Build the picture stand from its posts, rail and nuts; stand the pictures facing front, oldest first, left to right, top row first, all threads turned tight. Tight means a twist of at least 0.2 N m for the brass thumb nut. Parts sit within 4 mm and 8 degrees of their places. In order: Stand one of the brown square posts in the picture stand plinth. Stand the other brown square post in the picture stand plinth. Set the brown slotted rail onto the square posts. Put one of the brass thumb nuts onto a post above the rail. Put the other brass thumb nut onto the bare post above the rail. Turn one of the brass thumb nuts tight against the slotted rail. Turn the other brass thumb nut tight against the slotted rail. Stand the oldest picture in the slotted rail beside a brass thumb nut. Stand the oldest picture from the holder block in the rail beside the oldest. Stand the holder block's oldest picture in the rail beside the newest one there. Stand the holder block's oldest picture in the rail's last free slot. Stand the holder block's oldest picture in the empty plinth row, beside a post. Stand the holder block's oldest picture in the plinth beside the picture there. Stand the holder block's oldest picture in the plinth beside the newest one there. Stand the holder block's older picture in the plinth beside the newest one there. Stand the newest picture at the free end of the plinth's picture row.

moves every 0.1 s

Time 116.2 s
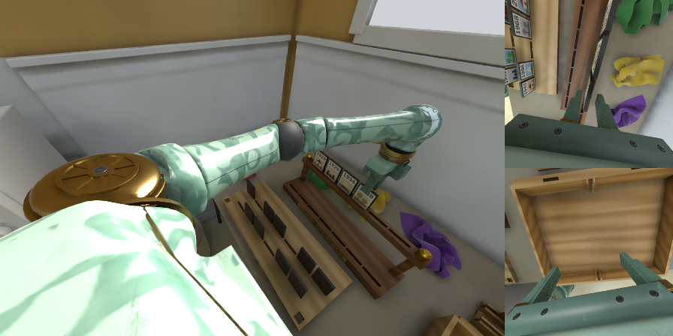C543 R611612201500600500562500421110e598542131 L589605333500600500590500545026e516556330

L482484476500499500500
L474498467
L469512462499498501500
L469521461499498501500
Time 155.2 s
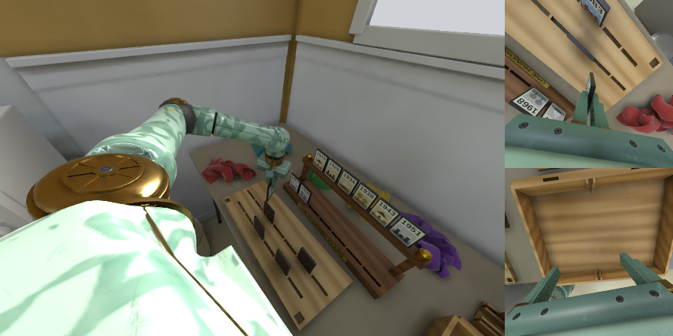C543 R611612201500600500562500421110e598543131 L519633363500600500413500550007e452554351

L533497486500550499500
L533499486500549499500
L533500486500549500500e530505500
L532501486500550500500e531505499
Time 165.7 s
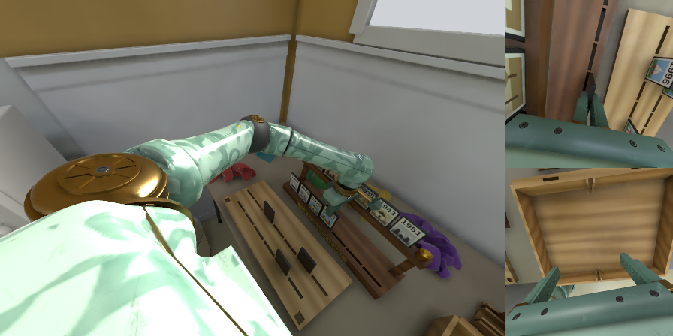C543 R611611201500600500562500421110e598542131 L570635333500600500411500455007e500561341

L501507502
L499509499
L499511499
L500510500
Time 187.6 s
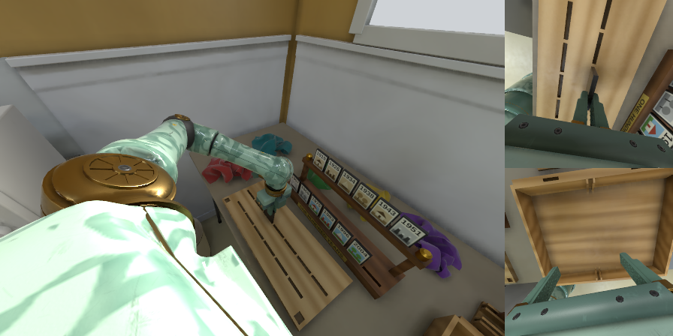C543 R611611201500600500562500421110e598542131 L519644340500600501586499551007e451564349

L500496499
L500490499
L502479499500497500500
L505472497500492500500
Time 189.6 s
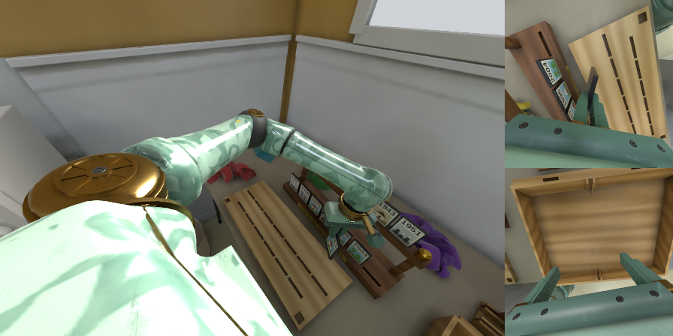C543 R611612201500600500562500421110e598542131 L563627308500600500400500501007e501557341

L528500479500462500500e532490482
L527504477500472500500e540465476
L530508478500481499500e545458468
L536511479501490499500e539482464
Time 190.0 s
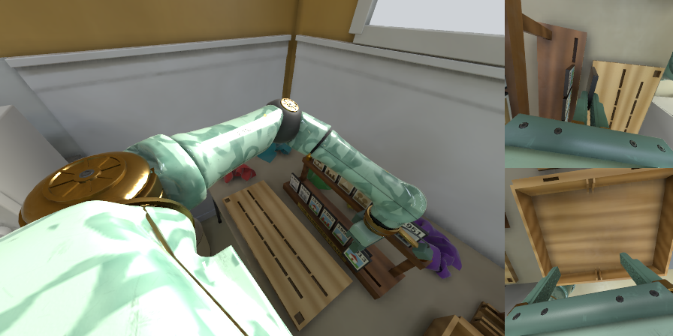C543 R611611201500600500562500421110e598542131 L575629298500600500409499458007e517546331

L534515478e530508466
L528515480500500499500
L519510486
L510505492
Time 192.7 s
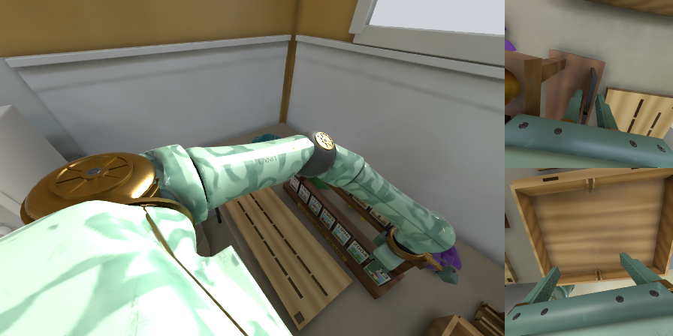C543 R611611201500600500562500421110e598542131 L590641292501600500410501456026e528556316

L500498500
L500492500
L500482500
L500468500
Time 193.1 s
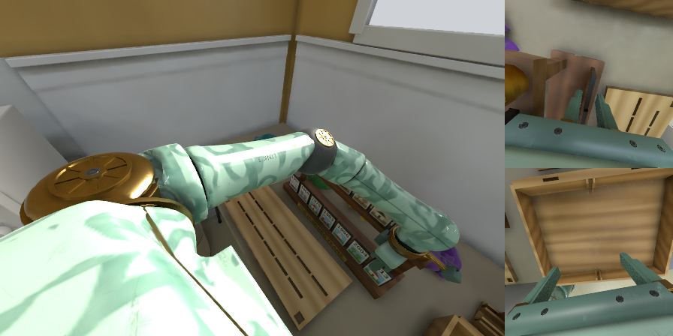C543 R611611201500600500562500421110e598542131 L590638292501600500410501456026e528554316

L500455500
L500447500
L499445501
L496446502
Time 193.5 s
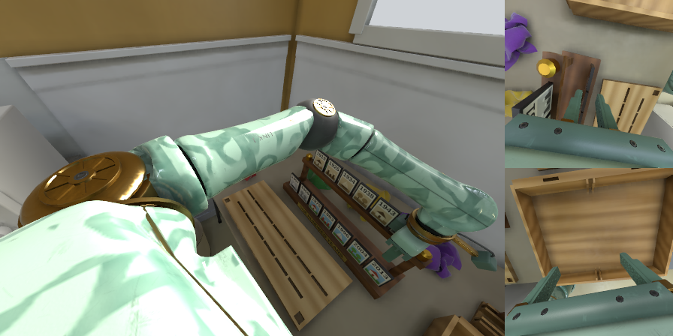C543 R611611201500600500562500421110e598542131 L590621292502600501410502456026e526541320

L492450505
L481461512
L469473520499500501540e473472524
L460483527499500501540e465475529
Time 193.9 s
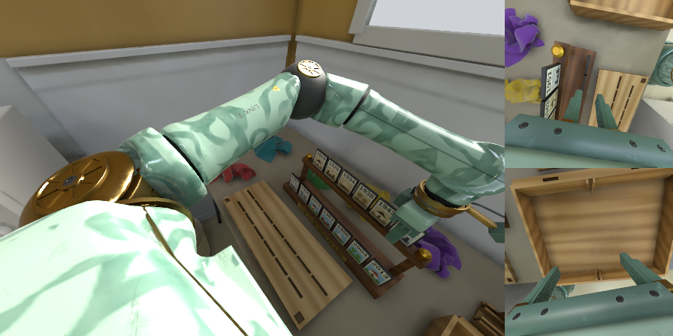C543 R611612201500600500562500421110e598543131 L583602297502600500410502456028e519528327

L455487530500500501540
L453490531500500501540
L454490531500500501540
L453497531500500501513
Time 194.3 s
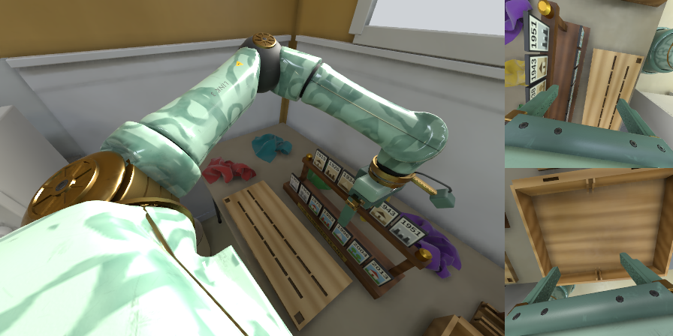C543 R611612201500600500562500421110e598542131 L567597308502600500410502456108e501522340

L454504530
L455513529
L456520529
L456523529
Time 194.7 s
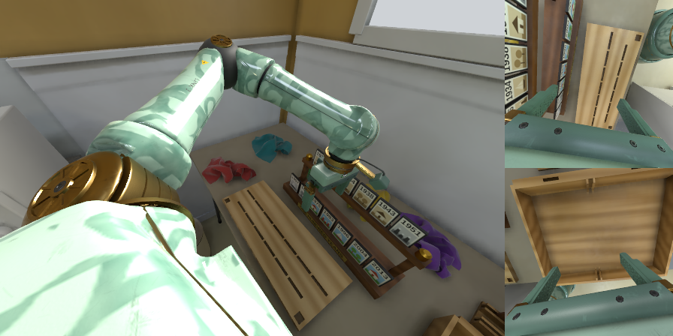C543 R611612201500600500562500421110e598543131 L546601322501600500410501456110e481525348

L456523529
L458522527500500501500
L462521525
L472516518
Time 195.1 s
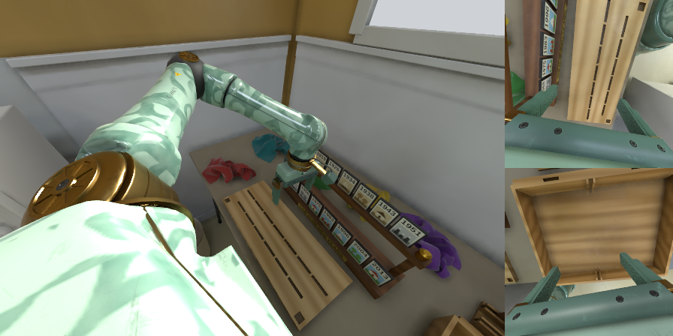C543 R611612201500600500562500421110e598543131 L529610334501600500410501456110e463532352

L482509511
L491504505
hold
hold
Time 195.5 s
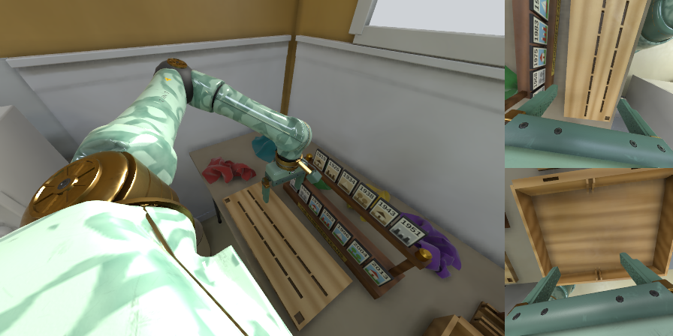C543 R611612201500600500562500421110e598543131 L524613337500600500410501456110e457534352

hold
hold
hold
hold
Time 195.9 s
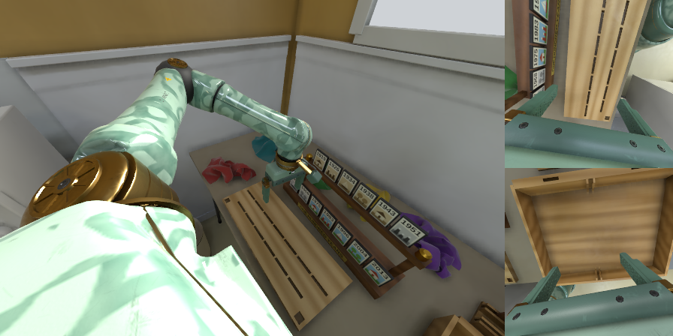C543 R611612201500600500562500421110e598543131 L524613337500600500410500456110e457534352

hold
hold
hold
hold
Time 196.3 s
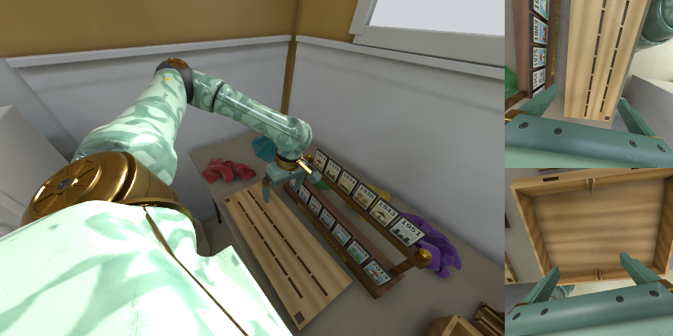C543 R611612201500600500562500421110e598543131 L524613337500600500410500456110e457534352

done
